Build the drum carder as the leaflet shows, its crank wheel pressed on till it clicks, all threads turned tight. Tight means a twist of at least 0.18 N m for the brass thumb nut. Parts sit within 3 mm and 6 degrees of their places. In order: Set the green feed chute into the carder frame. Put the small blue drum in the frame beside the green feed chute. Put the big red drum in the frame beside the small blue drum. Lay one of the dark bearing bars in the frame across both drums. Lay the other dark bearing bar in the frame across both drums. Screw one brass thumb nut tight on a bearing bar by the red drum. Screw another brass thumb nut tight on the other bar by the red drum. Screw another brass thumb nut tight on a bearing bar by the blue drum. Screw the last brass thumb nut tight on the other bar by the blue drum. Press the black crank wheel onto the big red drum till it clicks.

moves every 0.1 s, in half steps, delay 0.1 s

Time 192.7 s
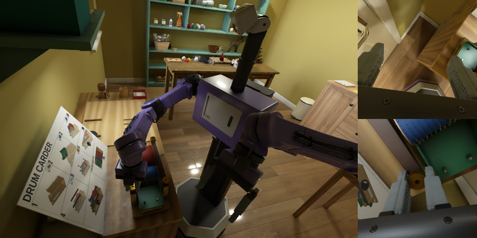C535 R476651343501600500600499491024e484615424 L536604308463587467433500574094e639572320

R500500500500418500500
R502498500500386500500
R500498500500374500500
R500500500500372500500
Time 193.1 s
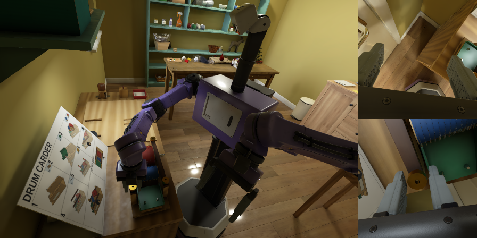C535 R477651343501600501597499526034e484614424 L536604308463587467433500574094e639572320

R500500500498372498500
R500500502500372498500
R500498502500374498500
R500500500500374500500
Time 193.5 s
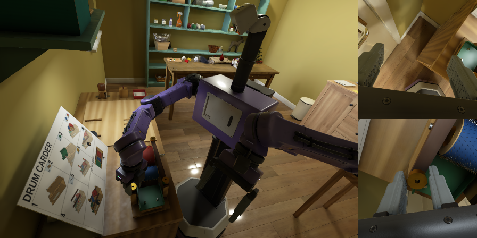C535 R477651342501600501550499587034e482610425 L536604308463587467433500574094e639572320

R500500500498374500500
R500500500498372498500e494488506
R500498500498372498500
R500500500500372500500
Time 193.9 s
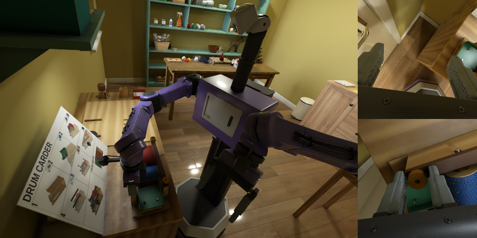C535 R477651343501600501474500597034e481607425 L536604308463587467433500574094e639572320

R500498500500372500500
R500500502500372500500
R498500502498374498500
R500500500498374498500
